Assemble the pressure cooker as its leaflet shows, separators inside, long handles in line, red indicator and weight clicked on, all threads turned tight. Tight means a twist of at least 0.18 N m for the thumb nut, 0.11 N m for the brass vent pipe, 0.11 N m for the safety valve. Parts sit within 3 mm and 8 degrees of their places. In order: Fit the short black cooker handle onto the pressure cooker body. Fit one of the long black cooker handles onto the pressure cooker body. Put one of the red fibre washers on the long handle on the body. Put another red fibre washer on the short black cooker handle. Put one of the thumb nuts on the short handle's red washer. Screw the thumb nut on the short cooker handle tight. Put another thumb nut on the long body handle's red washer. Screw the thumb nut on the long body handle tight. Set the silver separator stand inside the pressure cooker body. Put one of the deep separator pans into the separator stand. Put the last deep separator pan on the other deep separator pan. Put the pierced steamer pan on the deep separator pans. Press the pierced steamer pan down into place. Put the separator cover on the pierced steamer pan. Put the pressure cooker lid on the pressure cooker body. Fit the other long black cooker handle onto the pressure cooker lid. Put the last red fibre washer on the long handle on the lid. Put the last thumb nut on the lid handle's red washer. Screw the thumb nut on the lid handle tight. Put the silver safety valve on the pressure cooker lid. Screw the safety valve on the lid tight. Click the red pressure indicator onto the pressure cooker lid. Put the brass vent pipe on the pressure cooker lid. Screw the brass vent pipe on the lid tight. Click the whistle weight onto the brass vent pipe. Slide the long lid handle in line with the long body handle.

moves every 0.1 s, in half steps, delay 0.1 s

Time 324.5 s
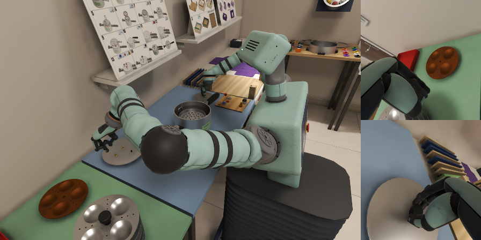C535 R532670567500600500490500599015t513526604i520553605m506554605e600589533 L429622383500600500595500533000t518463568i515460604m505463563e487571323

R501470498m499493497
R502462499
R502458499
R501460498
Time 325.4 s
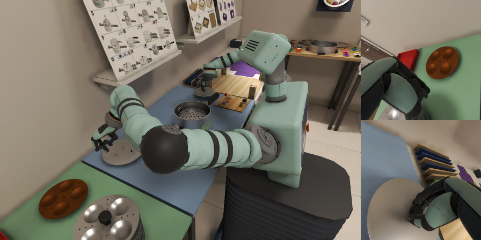C535 R532660567500600500490500599014t513526604i520553605m505554605e603586532 L429622383500600500595500533000t518463568i515460604m505463563e487571323

R498466485
R494446467
R489434449
R483434433500498500500
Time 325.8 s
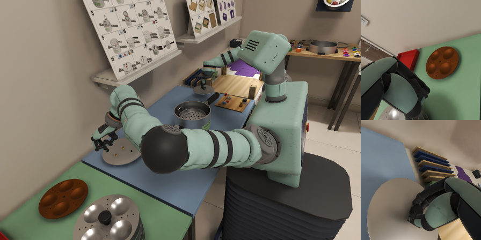C535 R530652562500600501490499599014t513526604i520553605m505554605e604582531 L429622383500600500595500533000t518463568i515460604m505463563e487571323

R478440421e480468488
R476448415e471464486
R477456411
R476466406499498498500
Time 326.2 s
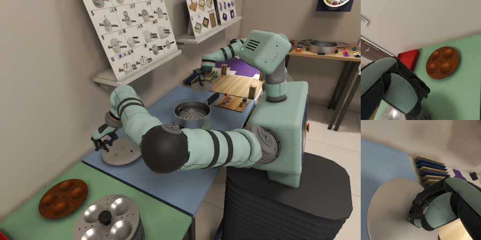C535 R526640545500600501489499599014t513526604i520553605m505554605e600575528 L429622383500600500595500533000t518463568i515460604m505463563e487571323

R475472404
R475476404500498500500t500512496
R475478404
R475482402
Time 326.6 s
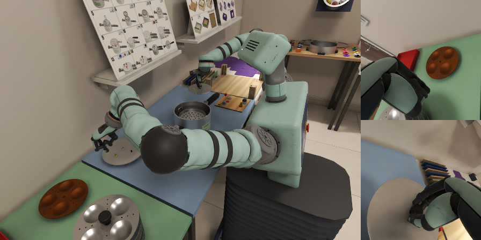C535 R520634524500600501487499599014t513526604i520553605m505554605e590569524 L428622383500600500595500533000t518463568i515460604m505463563e487571323

R475486402498498499500
R475490402
R475490404500498500500
R475492404
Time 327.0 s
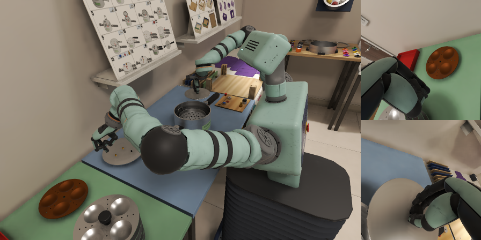C535 R514632503500600501486499599014t512526604i520552605m505554605e575564516 L428622382500600500595500533000t518463568i515460604m505463563e487571323

R475494404
R477496409498498499500
R479496419
R487496442
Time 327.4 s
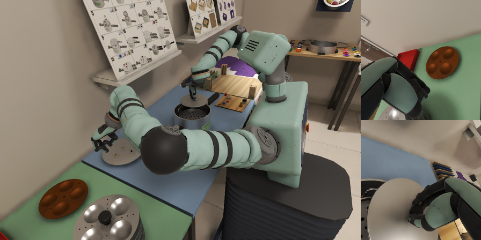C535 R508631482500600502485499599014t512526604i520552605m505554605e561562505 L428622382500600500595500533000t518463568i515460604m505463563e487571323

R495496465
R498496485
hold
R504498501
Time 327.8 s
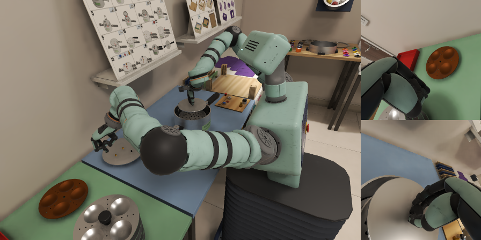C535 R506631475500600501485499599014t512526604i520552605m505554605e558562502 L428622382500600500595500533000t518463568i515460604m505463563e487571323

R504498501
hold
hold
hold
R505498504
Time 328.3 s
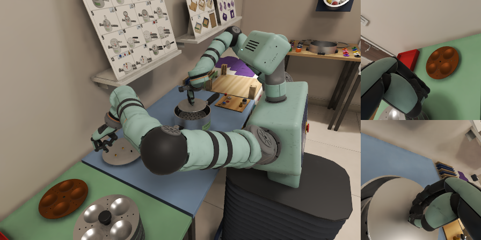C535 R506631475500600501485499599014t512526604i520552605m505554605e558562502 L428622382500600500595500533000t518463568i515460604m505463563e487571323

hold
hold
hold
R502516501
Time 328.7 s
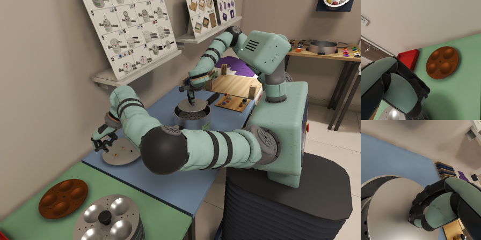C535 R506632476500600501485499599014t512526604i520552605m505554605e558562502 L428622382500600500595500533000t518463568i515460604m505463563e487571323

R501538502501500502500
R501550502
R502552501
R502542499
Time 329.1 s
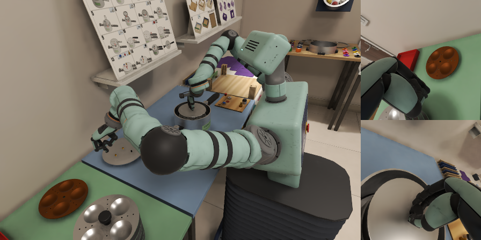C535 R506642476500600501485498599014t512526604i520552605m505554605e554568503 L428622382500600500595500533000t518463568i515460604m505463563e487571323

R504528501
R504518501
R504510501t501509498i499495499m500495498
Rt500503499i500498499m500498499
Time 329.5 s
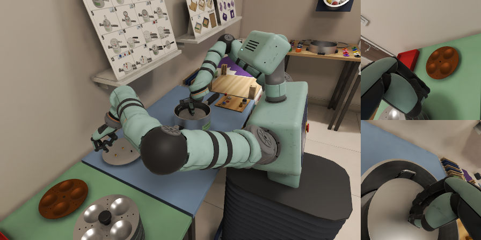C535 R506648476499600501485498599014t512526604i520552605m505554605e552571504 L428622382500600500595500533000t518463568i515460604m505463563e487571323

R502498501t500499500i500501500m500501500
Rt500499500
Rt500499500i500502500m500502500
Rt500498500i500503500m500503500
Rt500494500i500507500m500506500
Rt500490500i500510500m500509500
